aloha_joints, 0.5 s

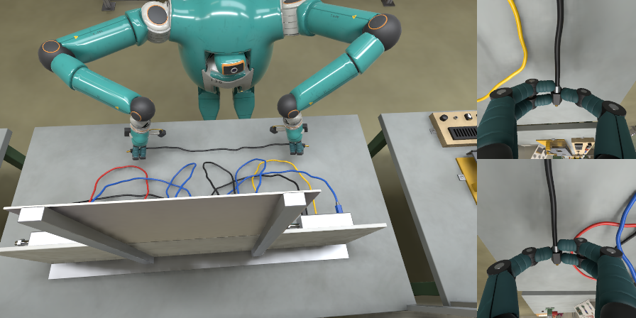R joints 85 83 -69 125 77 -96 53, 416 -340 47, 7 -33 -94, 98 18 2, 8, tips 0 -14 129, 12 9 130, -12 14 131. L joints 131 64 -121 122 91 -72 64, 427 248 50, 8 33 -94, -97 24 0, 9, tips 0 14 129, 12 -10 130, -12 -13 131. Torso joints 439. Base. Camera 894 -36 931, -43 6 -90, 7 100 3
[2.285, 1.110, -2.117, 2.127, 1.591, -1.257, 1.119, 0.07, 0.000, 0.014, 0.129, 0.012, -0.010, 0.130, -0.012, -0.013, 0.131, 1.476, 1.451, -1.208, 2.189, 1.341, -1.670, 0.925, 0.07, 0.000, -0.014, 0.129, 0.012, 0.009, 0.130, -0.012, 0.014, 0.131, 0.439, 0.000, 0.000, 0.000]

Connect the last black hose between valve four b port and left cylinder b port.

[2.435, 1.123, -2.011, 2.133, 1.706, -1.354, 0.774, 0.00, 0.000, 0.000, 0.120, 0.012, 0.001, 0.124, -0.012, 0.001, 0.124, 1.628, 1.502, -1.188, 2.235, 1.426, -1.667, 0.580, 0.00, 0.000, 0.000, 0.120, 0.012, -0.002, 0.124, -0.012, 0.000, 0.124, 0.439, 0.000, 0.000, 0.000]
